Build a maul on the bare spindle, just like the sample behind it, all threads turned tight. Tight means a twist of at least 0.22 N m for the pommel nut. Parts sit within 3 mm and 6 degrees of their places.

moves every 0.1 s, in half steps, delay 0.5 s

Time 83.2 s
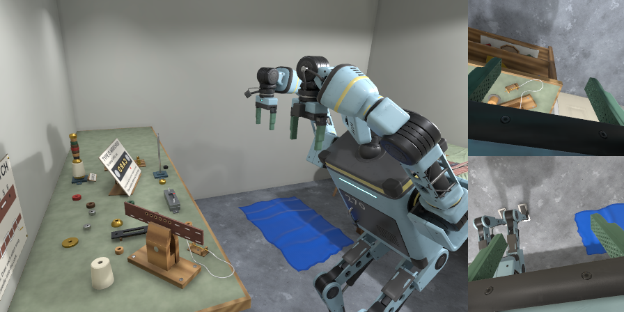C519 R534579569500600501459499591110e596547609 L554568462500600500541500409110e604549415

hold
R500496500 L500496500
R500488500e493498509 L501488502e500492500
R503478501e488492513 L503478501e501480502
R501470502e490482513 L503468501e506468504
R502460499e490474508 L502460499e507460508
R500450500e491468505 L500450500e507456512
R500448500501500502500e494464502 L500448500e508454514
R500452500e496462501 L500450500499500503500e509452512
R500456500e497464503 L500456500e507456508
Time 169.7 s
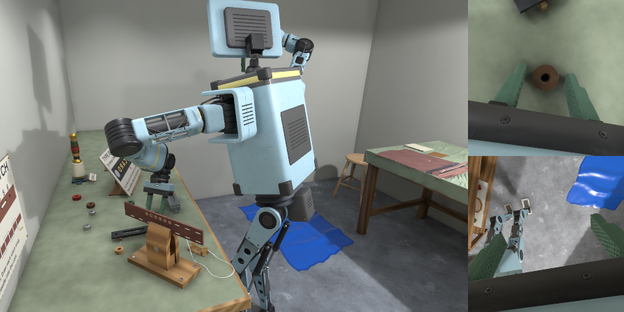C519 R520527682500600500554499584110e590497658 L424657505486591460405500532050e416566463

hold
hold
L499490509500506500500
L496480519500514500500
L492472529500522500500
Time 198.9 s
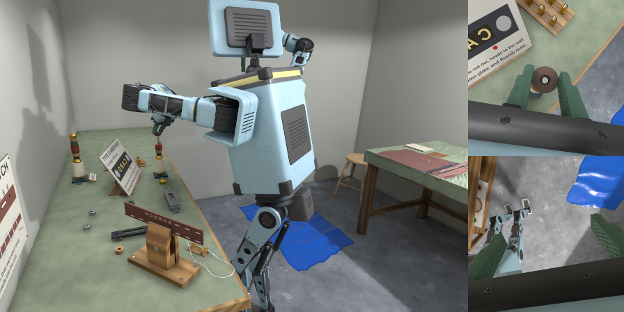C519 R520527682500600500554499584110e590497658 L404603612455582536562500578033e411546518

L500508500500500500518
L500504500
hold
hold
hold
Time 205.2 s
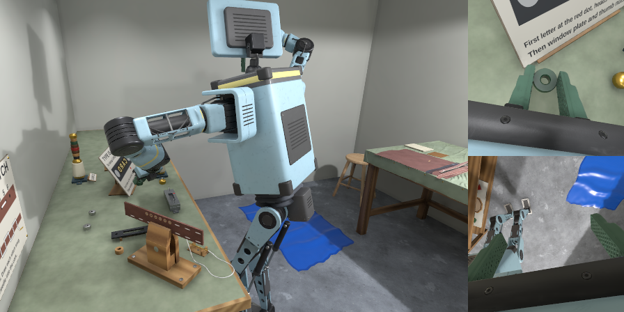C519 R520527682500600500554499584110e589497658 L398638553445571544563500578030e416562463

L523438575e485464579
L523436575
L523436575
L522434573
L522436573
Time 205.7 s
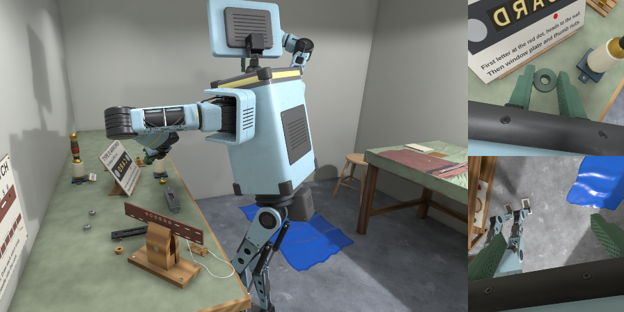C519 R520527682500600500554499584110e590497658 L404621574445571544563500578030e409555482

L517446566
L511456556
L503472542
L496484529
L495494515
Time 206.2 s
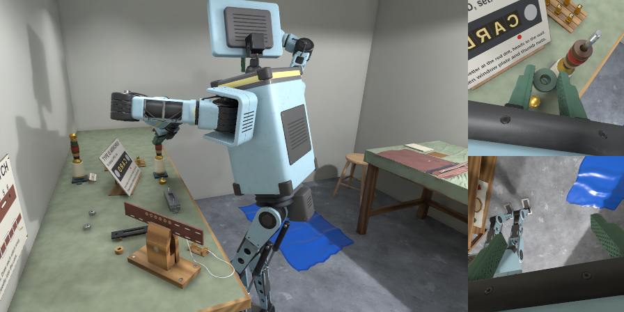C519 R520527682500600500554499584110e590497658 L410603594445571544563500578030e408546503

hold
hold
L500500500
L498500501500498500500
L487502510
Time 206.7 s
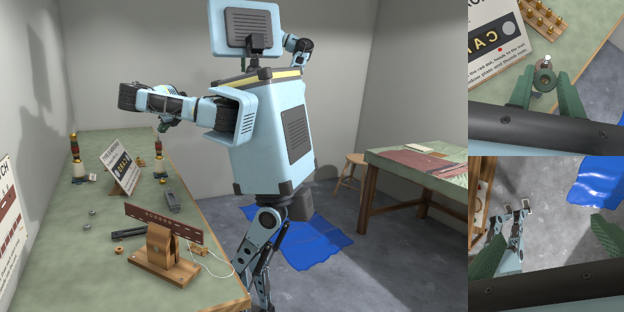C519 R520527682500600500554499584110e590497658 L412595606445571544563500578030e410542512

L475504518
L470508522
L472510522
L480510514
L490510506
L495510504
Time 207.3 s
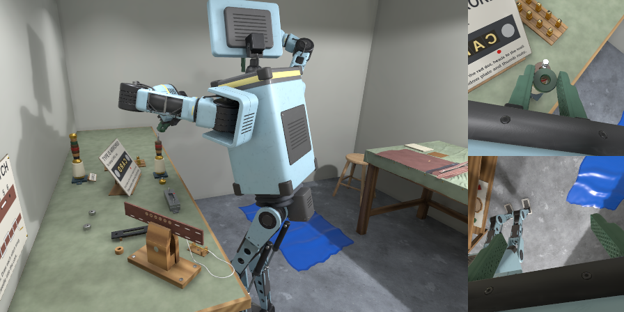C519 R520527682500600500554499584110e590497658 L410595607445571544562500578030e410543513

L497512503e501500504
L499514503
L500512500
L502510499
L500502500
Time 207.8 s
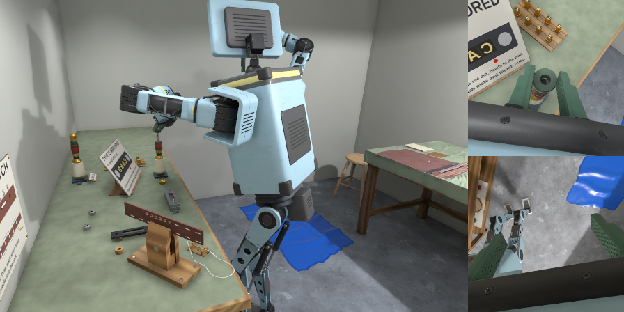C519 R520527682500600500554499584110e590497658 L405598611445571544562500578030e410545515

hold
hold
L500510500
L500522500
L500532500
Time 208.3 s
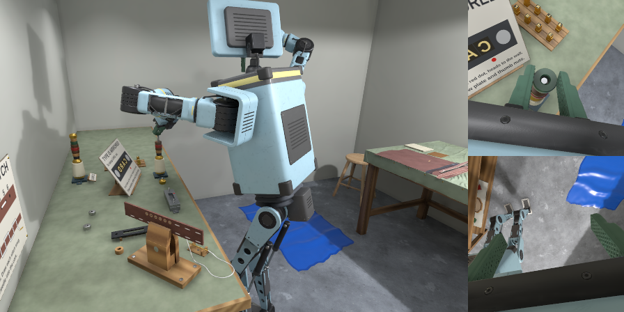C519 R520527682500600500554499584110e590497658 L404601612445571544562500578030e410546516

L499534498
L499528498
L500518500
L500510500
L500504500500500500517
L500502500
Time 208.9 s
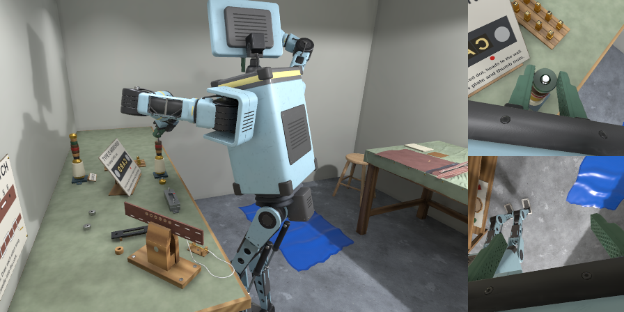C519 R520527682500600500554499584110e590497658 L405606612445571544562500578030e410549516

hold
hold
hold
hold
L505496496
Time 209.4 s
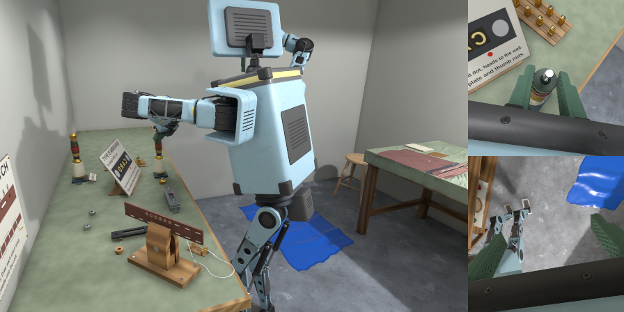C519 R520527682500600500554499584110e590497658 L404609612445571544562500578041e410551516

L510492492
L516486485
L522486481501502502500
L527494470501508504500
L529508459504512505496
L520534445507520506500
L508560437507530508500
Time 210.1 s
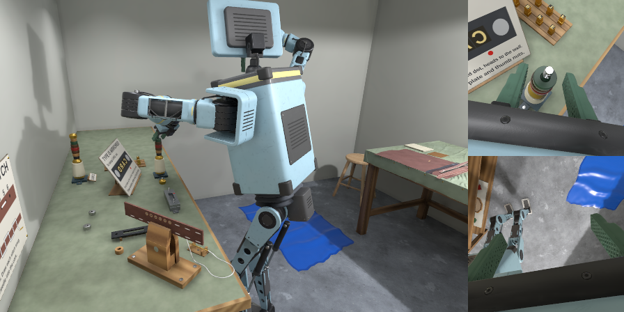C519 R520527682500600500554499584110e590497658 L406608610445571544562500578047e410550515

L497572432507534508500
L491574433507536506500
L486570430506536504500
L484564427506536504500
L484560420505538502500
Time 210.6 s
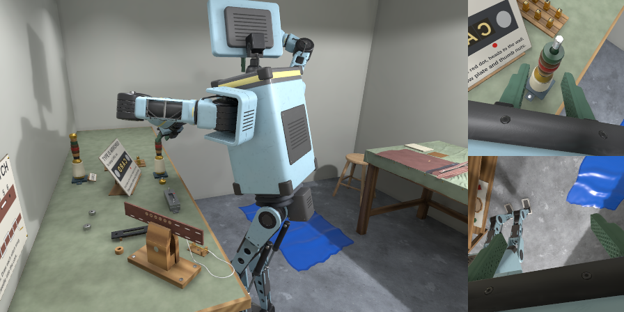C519 R520527682500600500554500584110e590497658 L412612599448567553571500570043e408554500

L486554415504538500500
L487548411503536501500
L487542406502536499500
L490536403502536499500
L491530400499536498500
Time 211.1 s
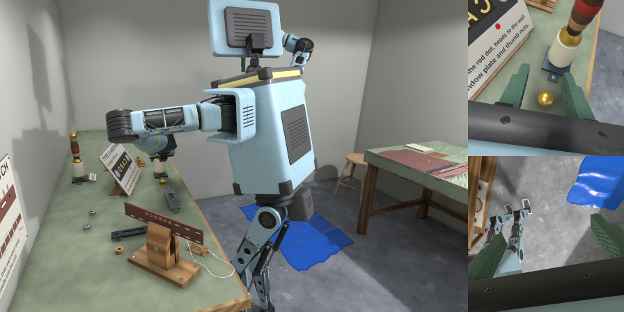C519 R520527682500600500554500584110e590497658 L409630580466560572591500542043e413563470

L493524398499536498500
L491516399500534500500
L494514395497532499500e535500458
L496508394496530500500
L497504394496530500500
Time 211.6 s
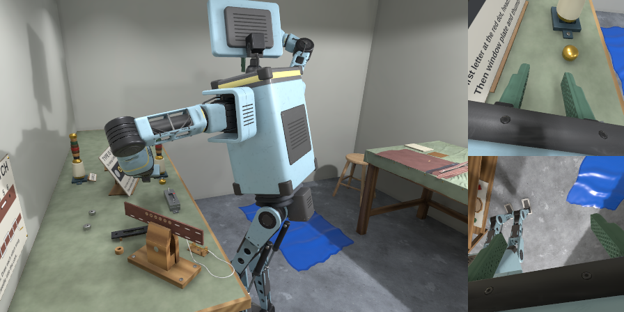C519 R520527682500600500554500584110e590497658 L405642555492559581600500510043e424562449

L496496394498530501500
L497494394496528501500
L499492393496526501500
L499490393496526500500
L499488393494526500500
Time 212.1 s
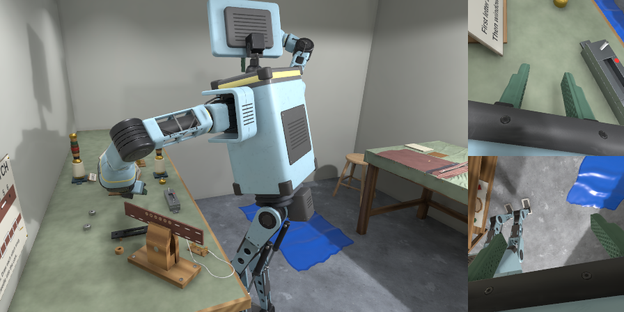C519 R520527682500600500554500584110e590497658 L403646526516560578598500480043e433561439

L500488395494526502500
L500488395495524504500
L501488392495524504500
L503488392494524502500
L504490393494524502500
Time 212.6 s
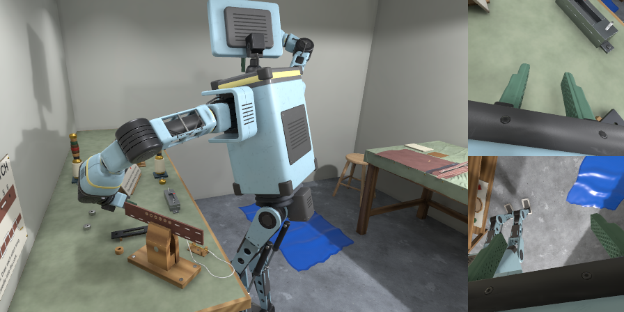C519 R520527682500600500554500584110e590497658 L402644496534563570590500456043e438559433

L505492397495524504500
L509500406495522504500
L511510423497518503500
L512518453497512503500
L510522481498508501500
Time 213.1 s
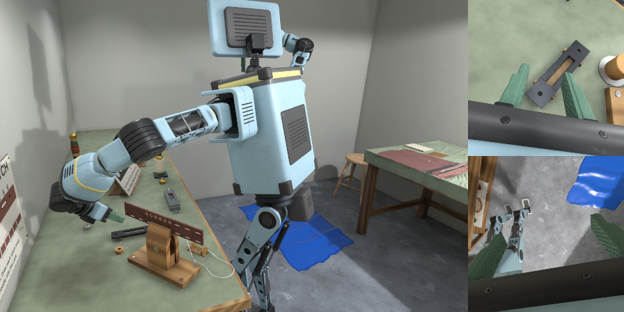C519 R520527682500600500554500584110e590497658 L402640466546567557578500437043e440559432

L507516495
hold
hold
hold
L508526510
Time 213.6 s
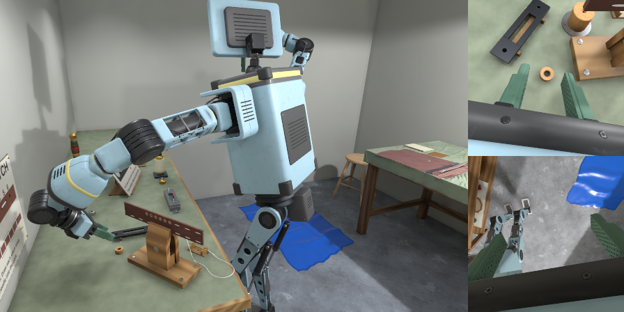C519 R520527682500600500554499584110e590497658 L405642446552571548567500426043e439560434

L518550519498500501500
L522556519
L518546514
L511532511
L507518506
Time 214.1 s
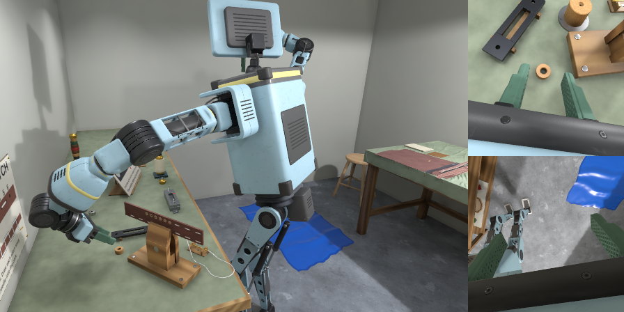C519 R520527682500600500554499584110e590497658 L406645447553570547566500425043e438561434

L503510503
L503506501
hold
hold
L498500501500500500470
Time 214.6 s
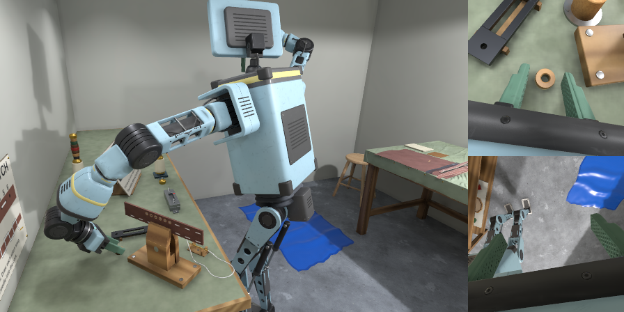C519 R520527682500600500554499584110e590497658 L410656450553571547566500425043e436564436

hold
hold
hold
hold
hold
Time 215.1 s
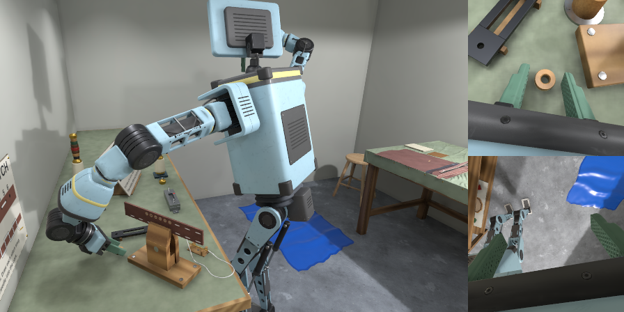C519 R520527682500600500554499584110e590497658 L410657451553571547566500425033e436564436

L498484507500498500500
L494466517501494502500
L486452536501486502500
L480446553500478500500
L474442570498474501500
L470442583498470501500
L468444590501468502500
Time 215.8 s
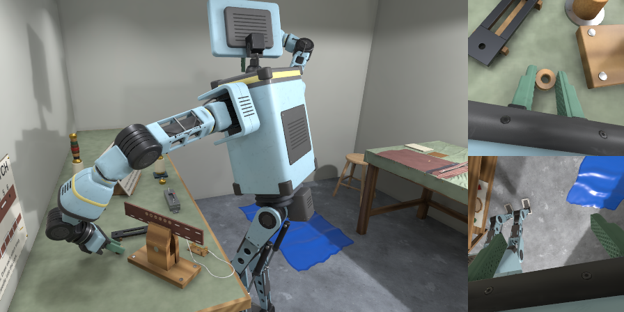C519 R520527682500600500554499584110e590497658 L410655452552571547567500426026e438562434

L471446591501470502500
L472448593500470500500
L474452594500470500500
L477452595500472500500
L480454593500474500500
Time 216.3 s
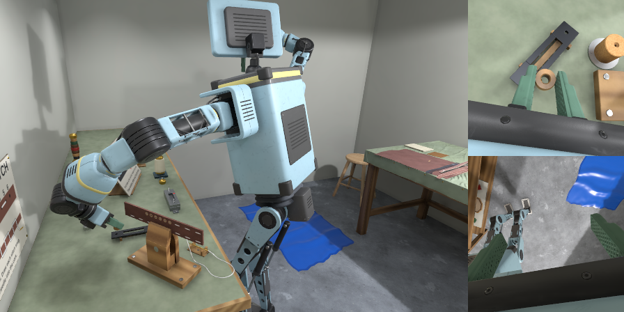C519 R520527682500600500554499584110e590497658 L404640469540573556582500443026e446556428

L484454596500476500500
L486456598500476500500
L489456599500476500500
L492458595500478500500
L495460598502478499500
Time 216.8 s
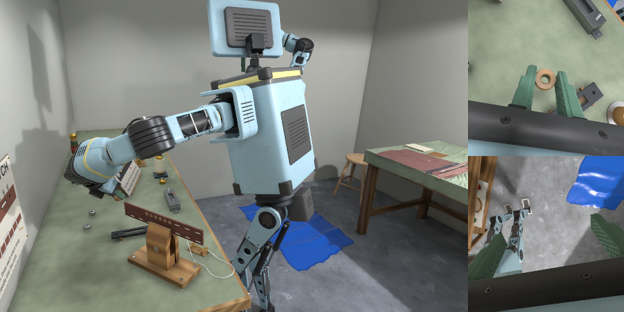C519 R520527682500600500554499584110e590497658 L397627495523574564594500466026e447555427

L499462597502478499500
L502464598502478499500
L505464601502478499500e456500536
L509466600502476499500e453492544
L512466598502474499500
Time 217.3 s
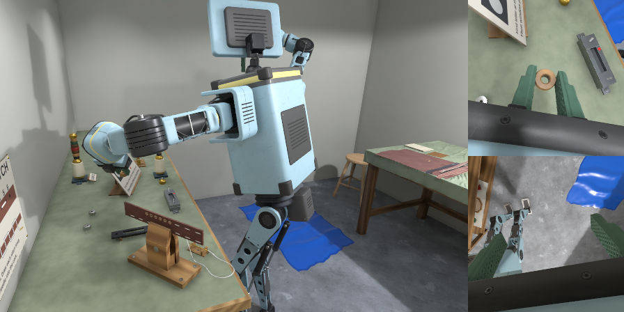C519 R520527682500600500554499584110e590497658 L394615521508574567599500487026e441555431

L517472599502474499500
L519476598502472499500
L522476596502470499500
L525478598502470499500
L527480597502468499500e448492604
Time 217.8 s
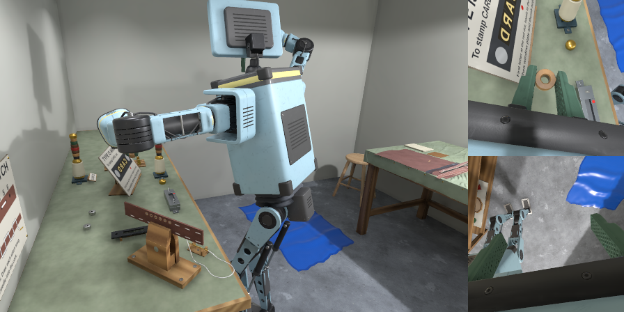C519 R520527682500600500554499584110e590497658 L395605548494573568600501509026e429555442

L529484596502466499500e452492615
L531486595503466501500e460496623
L532488593503466501500e469500630
L528490583503468501500e481500623
L520494569503474501500e494500605
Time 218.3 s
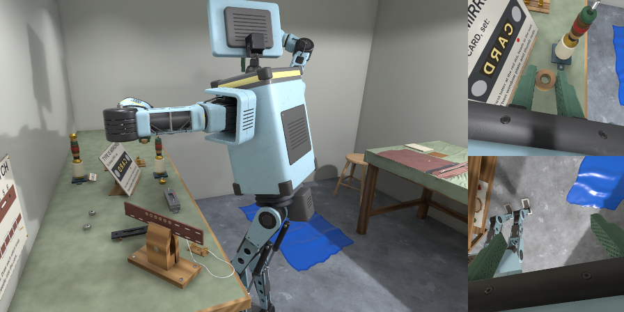C519 R520527682500600501554499584110e590497658 L401599575476573564594500534026e415553465

L513498551500482500500
L504502533500490500500
L500502517
L500500504502498499500
hold
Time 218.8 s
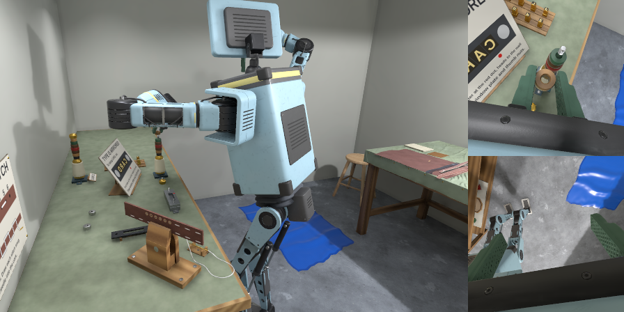C519 R520527682500600500554499584110e590497658 L410595599457571556579500561026e408552498

L501500497500500500500
L498500501
L489502511
L479504519
L475508523
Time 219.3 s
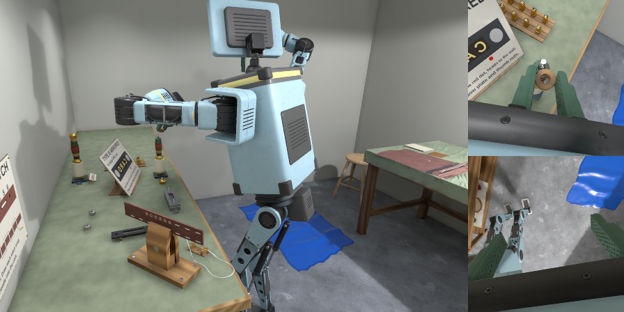C519 R520527682500600500554499584110e590497658 L411595605453571553575500567026e408553504

L476508520
L484508515
L490508508
L495510504
L498512501
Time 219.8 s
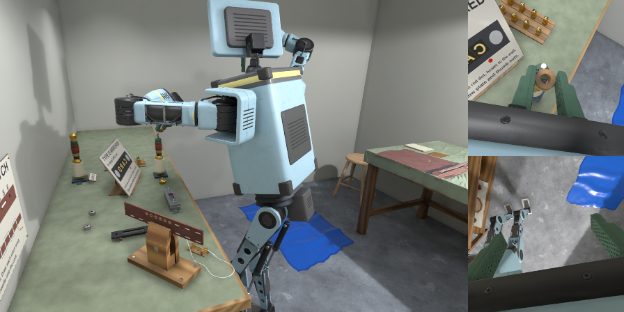C519 R520527682500600500554499584110e590497658 L408596608453571553575500566026e408554506

L500514500
L500514500
hold
L500502500
hold
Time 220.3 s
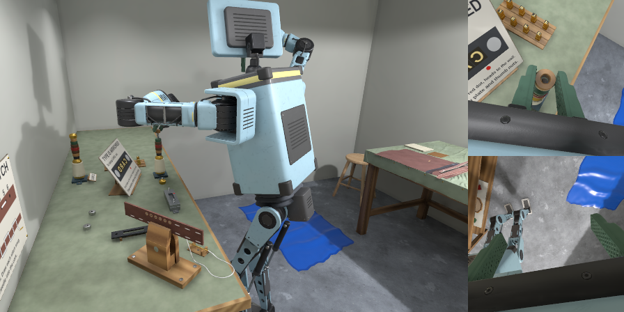C519 R520527682500600500554499584110e590497658 L404599611453571553575500566026e408555507

hold
L500512500e499498503
L500522500
L500522500
L500516500
L500512500
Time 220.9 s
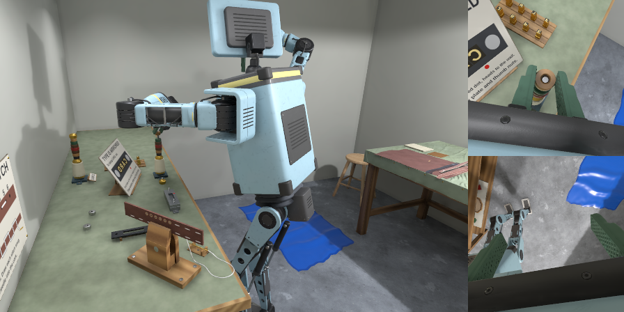C519 R520527682500600500554499584110e590497658 L404601611453571553575500566026e408557507

L500506500500500500518
hold
hold
hold
hold
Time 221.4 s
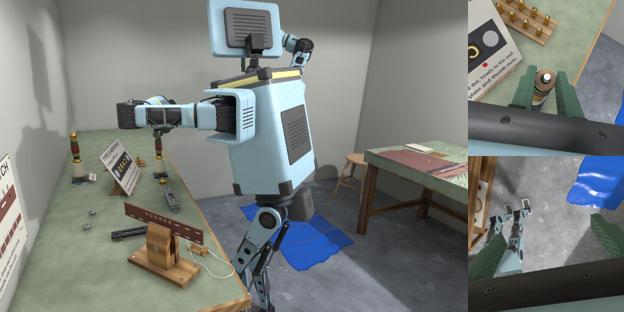C519 R520527682500600500554499584110e590497658 L404605611453571553575500566026e408558508

hold
L504496494
L509492490
L515488483497500499500
L518488476497498497500
L523496465493496492500
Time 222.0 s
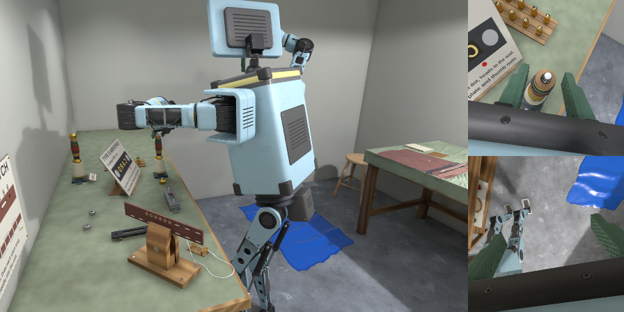C519 R520527682500600500554499584110e590497658 L404606611453571553575500566044e408558508

L528514455486494486507
L520538458479492480500
L512562463475490475500e502506506
L506574470473490474500e502512510
L506578470475492473500e502520510
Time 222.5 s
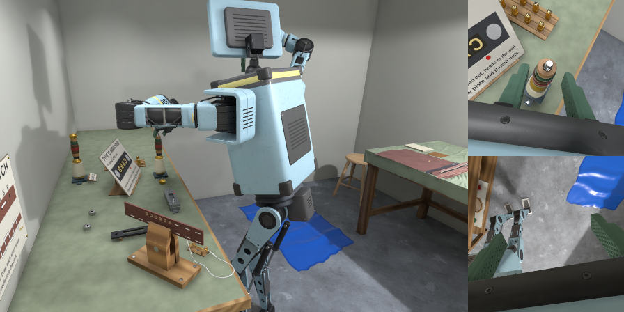C519 R520527682500600500554500584110e590497658 L409604605454574550574500567044e408557505

L509580467475492473500
L509574467477494473500
L507566467477494473500
L506560470477494473500
L505552474480494476500
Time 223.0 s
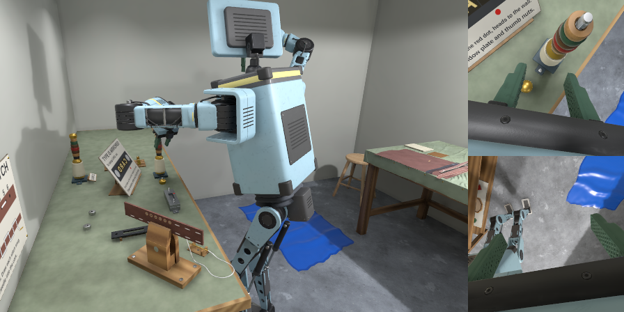C519 R520527682500600500554499584110e590497658 L412620595469591529568500573051e408560505

L505546481483494479500
L503536486488496485500
L503528490493498492500
L500516496
L500506500499500498500
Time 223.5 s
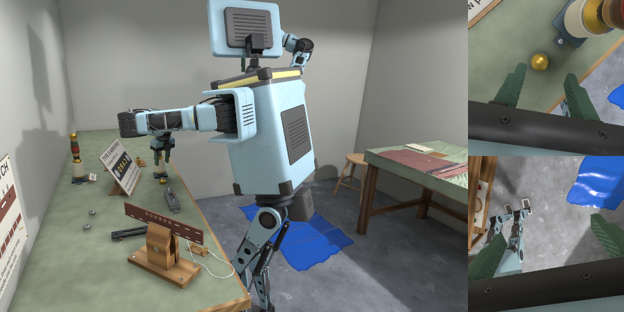C519 R520527682500600500554499584110e590497658 L414637587492599506564500577051e409567508

hold
L500500500
L500504500
L496530501
L495556504
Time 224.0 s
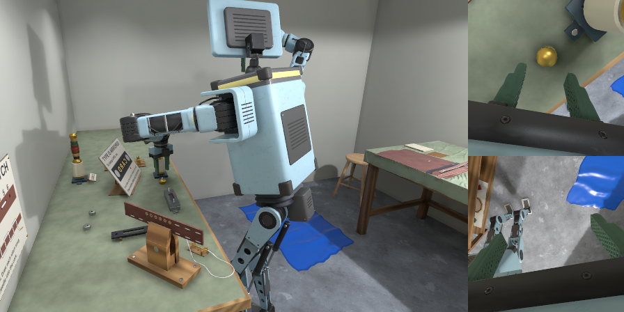C519 R520527682500600500554499584110e590497658 L414643585500600500562500578051e410571509

L497560503
L498550501
L500534500
L500522500
L500512500
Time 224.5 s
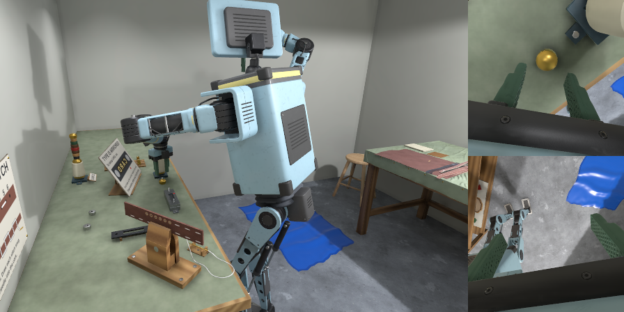C519 R520527682500600500554499584110e590497658 L414650585500600500562500578051e411574510

L500508500
hold
hold
L500500500500500500470
hold
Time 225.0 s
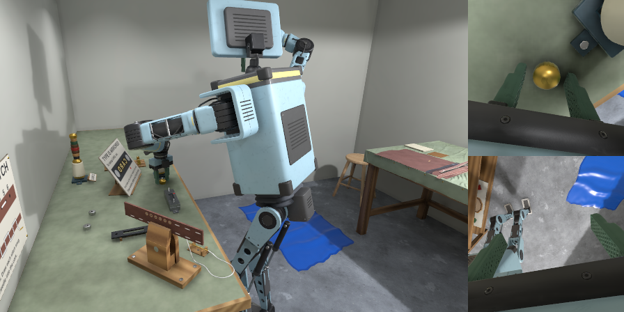C519 R520527682500600500554499584110e590497658 L414658585500600500562500578051e413578512

hold
hold
hold
hold
L503482501498496501500e497484503
